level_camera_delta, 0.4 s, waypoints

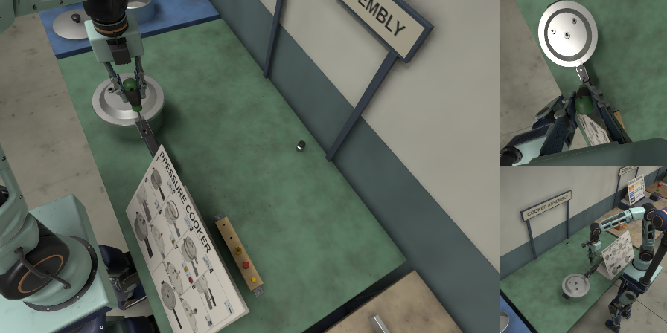R -229 595 539, 0 100 0, 92 0 39, 30. Base. Camera 1767, 9 86 50, 99 -10 0

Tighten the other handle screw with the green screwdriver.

R499500501501394500491 B500500500
